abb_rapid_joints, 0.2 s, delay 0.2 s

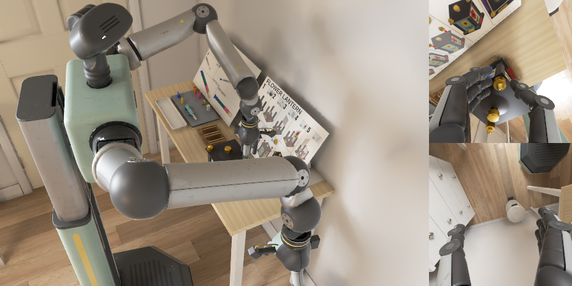R joints -5 127 -3 105 -70 33 22, 413 -532 354, 0 0 -100, 0 100 0, 126, tips 0 -75 145, 23 74 147, 0 74 147, -23 74 147. L joints 109 14 -127 99 -57 13 -124, 519 76 153, 1 2 -100, -45 -89 -2, 30, tips 0 25 145, 23 -23 146, 0 -23 146, -23 -26 147. Torso joints 759. Base. Camera 135 -968 1209, 18 72 -67, 97 -24 0
T_ROB_R: MoveAbsJ [-5.1,127.0,-3.4,105.1,-69.9,32.9,21.7], vmax, fine, tool0;
T_ROB_R: g_MoveTo 126.1;
T_ROB_R: Set_thumb [0.0,-75.3,145.1];
T_ROB_R: Set_index [23.0,73.6,146.7];
T_ROB_R: Set_middle [0.0,73.6,146.7];
T_ROB_R: Set_ring [-23.0,73.6,146.7];
T_ROB_L: MoveAbsJ [109.0,13.8,-126.6,99.0,-56.6,12.7,-123.7], vmax, fine, tool0;
T_ROB_L: g_MoveTo 30.3;
T_ROB_L: Set_thumb [0.0,25.5,145.2];
T_ROB_L: Set_index [23.0,-23.0,146.5];
T_ROB_L: Set_middle [0.0,-22.6,146.1];
T_ROB_L: Set_ring [-23.0,-25.9,147.0];
Set_torso [759.3];
Set_base [0.0,0.0,0.0];

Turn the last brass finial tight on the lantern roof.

T_ROB_R: MoveAbsJ [-5.1,127.0,-3.4,105.1,-69.9,32.9,21.8], vmax, fine, tool0;
T_ROB_L: MoveAbsJ [109.2,13.7,-126.4,98.9,-56.8,12.9,-123.6], vmax, fine, tool0;
T_ROB_L: g_MoveTo 31.2;
T_ROB_L: Set_thumb [0.0,26.0,145.0];
T_ROB_L: Set_index [23.0,-23.4,146.6];
T_ROB_L: Set_middle [0.0,-23.7,146.1];
T_ROB_L: Set_ring [-23.0,-24.1,146.8];
Set_base [0.0,-0.1,0.0];
